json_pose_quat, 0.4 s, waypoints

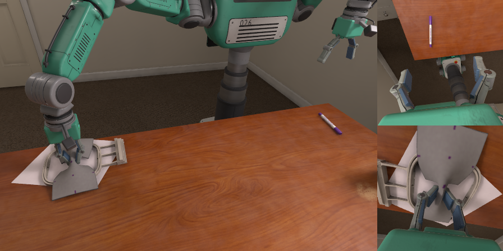R 404 -792 24, 0 0 -100, -4 -100 0, 7. L 448 69 237, 0 0 -100, 0 -100 0, 116. Camera 970 -706 504, -74 34 -58, 39 92 5
{"right": {"position": [0.404, -0.792, 0.024], "rotation": [0.001, -1.000, 0.019, 0.002], "gripper": 0.007}, "left": {"position": [0.448, 0.069, 0.237], "rotation": [0.001, -1.000, 0.000, 0.001], "gripper": 0.116}}

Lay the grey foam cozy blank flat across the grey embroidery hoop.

{"right": {"position": [0.404, -0.791, 0.020], "rotation": [0.000, -1.000, 0.019, 0.000], "gripper": 0.006}, "left": {"rotation": [0.000, -1.000, 0.000, 0.000]}}
